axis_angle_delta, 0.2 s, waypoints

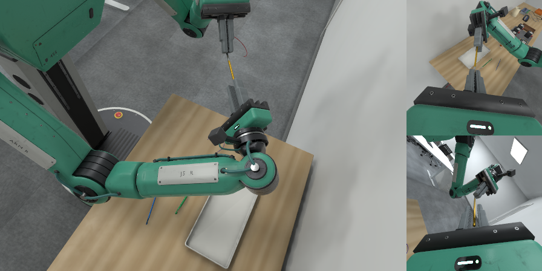R 584 20 311, -58 81 3, 34 21 92, 16. L 522 112 328, 46 -64 -62, -82 -58 0, 3. Camera 655 -363 754, -16 47 -87, 90 44 7

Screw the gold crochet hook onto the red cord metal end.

right position: 0.0 0.0 0.0; rotation: 0.57 -0.82 -0.02 25.7
left position: 0.0 0.0 0.0; gripper: 0.0
